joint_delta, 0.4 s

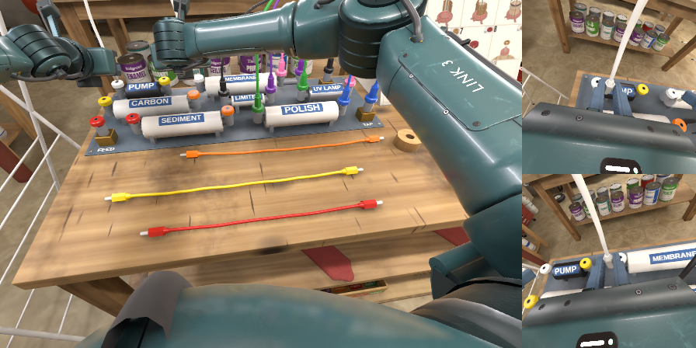R joints 101 10 -110 66 -134 58 85, 727 -61 122, 86 -10 -51, -12 -99 -1, 16. L joints 102 21 -115 64 -115 27 53, 758 110 122, 83 -24 -51, -27 -96 0, 16. Torso joints 216. Base. Head -20 48. Camera 103 -27 382, 63 -23 -74, -34 -94 0

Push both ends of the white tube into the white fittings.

R476500501426509445452484 L450447525341651463306484 B500500500
